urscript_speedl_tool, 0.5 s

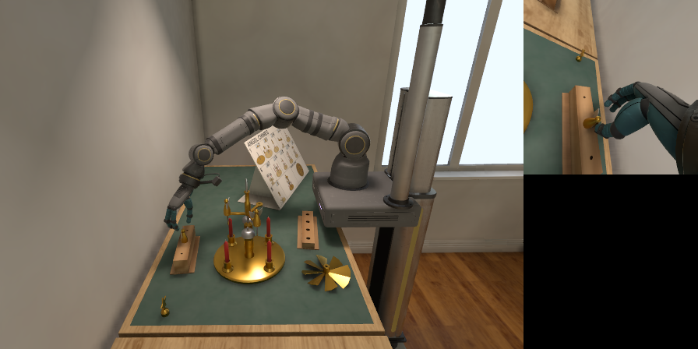R -248 498 776, 0 100 0, -64 0 -76, 34, tips 13 16 105, 21 62 105, 5 62 105. Base. Camera 1414, -1 40 92, 100 1 0

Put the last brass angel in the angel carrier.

speedl(in_tool([0.000, -0.002, 0.085, 0.00, 0.00, 0.00]), a=5)
rq_move(171)
set_thumb([-0.001, 0.011, 0.000])
set_index([-0.002, -0.006, 0.000])
set_middle([0.000, -0.007, 0.000])
set_base([0.000, 0.000, 0.000])
